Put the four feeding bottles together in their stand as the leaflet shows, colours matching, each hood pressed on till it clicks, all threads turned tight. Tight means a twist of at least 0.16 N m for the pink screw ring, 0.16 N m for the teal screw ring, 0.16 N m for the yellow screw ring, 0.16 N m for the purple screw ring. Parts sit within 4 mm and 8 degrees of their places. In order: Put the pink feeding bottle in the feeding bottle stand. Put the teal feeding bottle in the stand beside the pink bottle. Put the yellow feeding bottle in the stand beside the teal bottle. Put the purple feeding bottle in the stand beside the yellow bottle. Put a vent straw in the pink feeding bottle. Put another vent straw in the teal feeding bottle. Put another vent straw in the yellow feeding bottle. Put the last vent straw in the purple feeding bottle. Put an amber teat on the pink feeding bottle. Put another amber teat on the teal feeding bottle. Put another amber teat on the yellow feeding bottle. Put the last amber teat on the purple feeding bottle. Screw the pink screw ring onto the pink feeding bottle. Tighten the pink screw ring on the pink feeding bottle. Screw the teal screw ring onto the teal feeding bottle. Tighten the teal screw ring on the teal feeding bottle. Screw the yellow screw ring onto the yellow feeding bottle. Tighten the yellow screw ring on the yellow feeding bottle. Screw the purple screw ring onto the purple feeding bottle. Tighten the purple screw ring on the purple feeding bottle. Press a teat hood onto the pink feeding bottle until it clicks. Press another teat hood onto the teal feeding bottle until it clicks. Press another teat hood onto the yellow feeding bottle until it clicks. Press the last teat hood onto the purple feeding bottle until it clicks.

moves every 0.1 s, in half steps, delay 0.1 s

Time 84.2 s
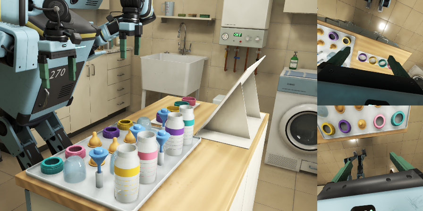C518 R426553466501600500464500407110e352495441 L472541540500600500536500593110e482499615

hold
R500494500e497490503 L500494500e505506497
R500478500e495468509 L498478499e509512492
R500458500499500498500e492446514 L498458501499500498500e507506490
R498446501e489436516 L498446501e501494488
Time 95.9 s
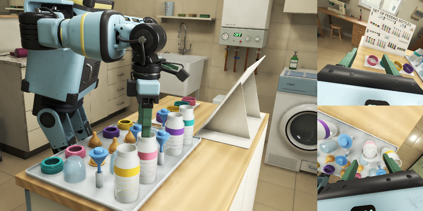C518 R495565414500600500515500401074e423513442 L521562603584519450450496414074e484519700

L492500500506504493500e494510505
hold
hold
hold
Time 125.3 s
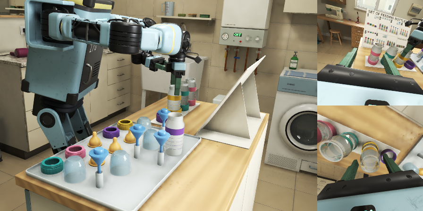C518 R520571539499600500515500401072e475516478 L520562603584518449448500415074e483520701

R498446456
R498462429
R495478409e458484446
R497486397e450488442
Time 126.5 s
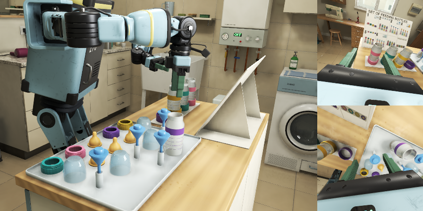C518 R518562480499600500515500401072e447511451 L520563603584518449448500415074e483520701

R496502394e466500482
R496508401
R495514411
R497510430
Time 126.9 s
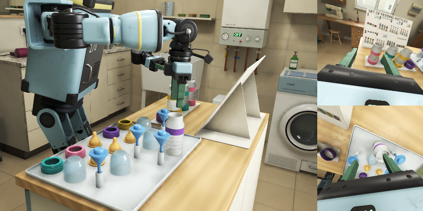C518 R517563459500600500515500401072e441512448 L520562603584518449448500415074e483520701

R498516458
R500514479
hold
hold
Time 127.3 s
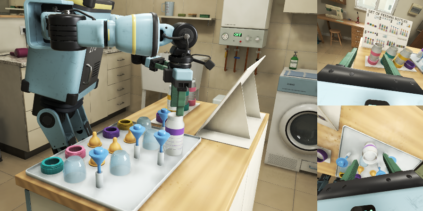C518 R517565452500600500515500401072e440513448 L520562603584518449448500415074e483520701

hold
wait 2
R500518500
R498536501
R496556501
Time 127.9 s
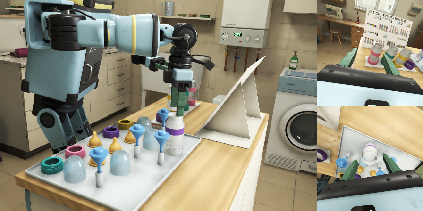C518 R517568453500600500515500401072e440514448 L520562603584518449448500415074e483520701

R498560501
R498552501
R499536502
R500516500
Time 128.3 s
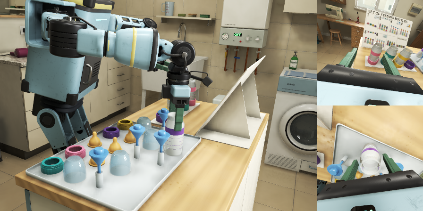C518 R516579453500600500515500401072e440518448 L520562603584518449448500415074e483520701

hold
R500500500
R500500500500500500460
R500500500500500500460
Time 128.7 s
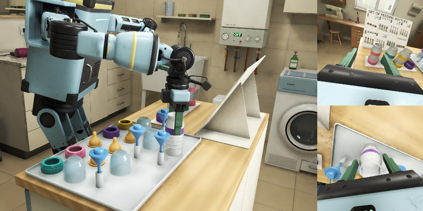C518 R516581453500600500515500401070e440518448 L520562603584518449448500415074e483520701

R500500500500500500460
R500500500500500500460
R500500500500500500490
R500500500500500500490
R500500500500500500490
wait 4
R500480500e498486499
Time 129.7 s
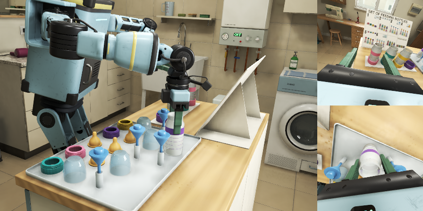C518 R516581453500600500515500401056e440518448 L520562603584518449448500415074e483520701

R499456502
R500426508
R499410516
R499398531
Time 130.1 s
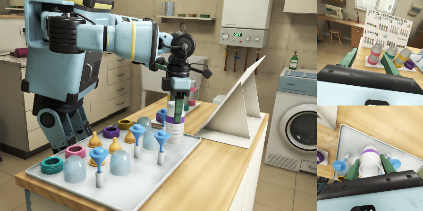C518 R516566455500600500515500401056e439513448 L520562603584518449448500415074e483520701

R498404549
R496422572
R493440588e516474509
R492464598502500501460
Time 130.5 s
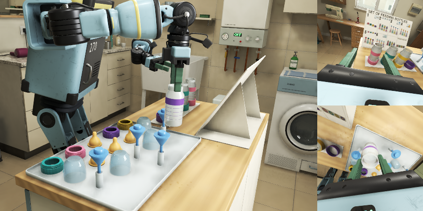C518 R515549469500600499515499401047e441508449 L520562603584518449448500415074e483520701

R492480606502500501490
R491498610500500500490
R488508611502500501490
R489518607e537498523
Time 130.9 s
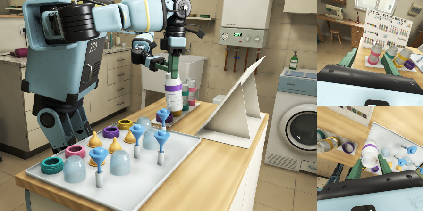C518 R513547492500600499515499401046e448507452 L520562603584518449448500415074e483520701

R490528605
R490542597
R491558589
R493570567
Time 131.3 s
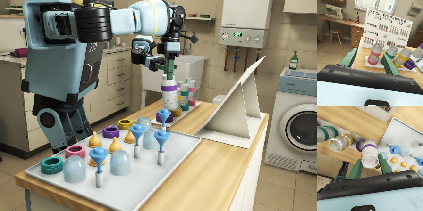C518 R511556513500600500515500401046e457509459 L520562603584518449448500415074e483520701

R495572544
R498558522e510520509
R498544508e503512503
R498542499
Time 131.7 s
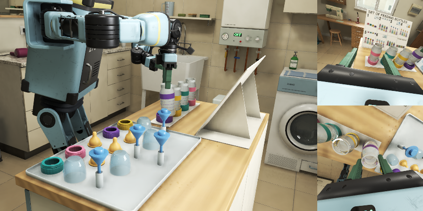C518 R510565520501600498514498401047e460512461 L520562603584517449448500415074e483520700

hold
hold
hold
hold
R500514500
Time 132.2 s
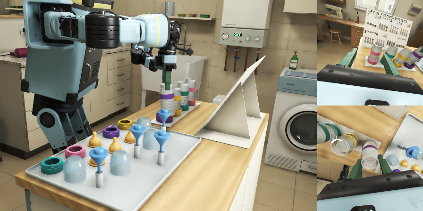C518 R510566520502600498514498401046e460513461 L520562603584518449448500415074e483520700

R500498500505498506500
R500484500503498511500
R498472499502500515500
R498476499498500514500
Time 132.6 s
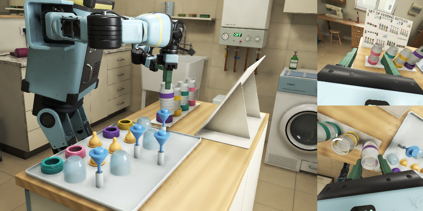C518 R510563520495600499515500401046e462512462 L520562603584518449448500415074e483520701

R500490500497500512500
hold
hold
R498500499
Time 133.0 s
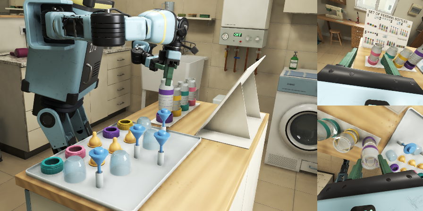C518 R510561520490599498515500401046e464511464 L520562603584518449448500415074e483520701

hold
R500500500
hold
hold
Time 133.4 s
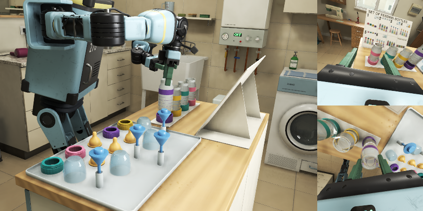C518 R510561520490599498515500401046e463511464 L520562603584518449448500415074e483520701

hold
R500512500504500501500
R500522500506500502500
R500530500506500502500
R500530500
